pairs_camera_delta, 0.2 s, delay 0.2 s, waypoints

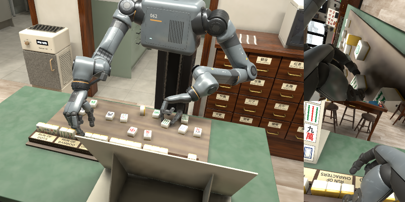R -236 97 927, 26 88 40, -51 47 -72, 26, tips 16 17 123, 26 75 125, 6 43 75, -13 40 66. L 65 80 1085, -34 94 1, 93 34 -14, 13, tips 17 -26 123, 25 -66 124, 6 -44 74, -13 -40 66. Base. Camera 675, 5 -84 -53

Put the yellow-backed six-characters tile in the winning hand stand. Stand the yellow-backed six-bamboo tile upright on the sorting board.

R: rotation rx=+0.0 ry=-0.6 rz=-0.4 grip=+1 thumb thumb_x=+0 thumb_y=+0 thumb_z=+0 index index_x=+0 index_y=+0 index_z=+0 middle middle_x=+0 middle_y=+0 middle_z=+0 ring ring_x=+0 ring_y=+0 ring_z=+0 | L: position x=-4 y=-25 z=-20 rotation rx=+9.4 ry=-1.5 rz=-6.6 grip=-13 thumb thumb_x=+1 thumb_y=-12 thumb_z=-2 index index_x=-1 index_y=+13 index_z=-4 middle middle_x=+0 middle_y=+0 middle_z=-4 ring ring_x=+0 ring_y=+0 ring_z=-4 | base forward=+0 left=+0 turn_left=+0.0
